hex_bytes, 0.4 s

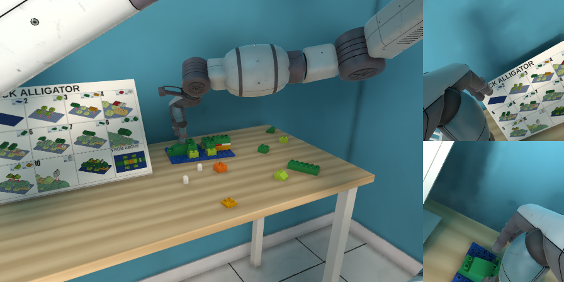R -104 381 1021, -2 100 4, -33 -4 94, 30, tips 21 23 153, 22 92 155, 9 54 93. L -412 66 672, 0 100 0, 53 0 -85, 119, tips 21 14 152, 30 -130 154, 6 -130 154. Base. Camera 1199, 0 37 93, 100 -1 0

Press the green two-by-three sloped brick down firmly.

7FF80A7FD800800800C8B8078308018037CB7FE800800800800800800800800800000800800800800800800800800800800800800
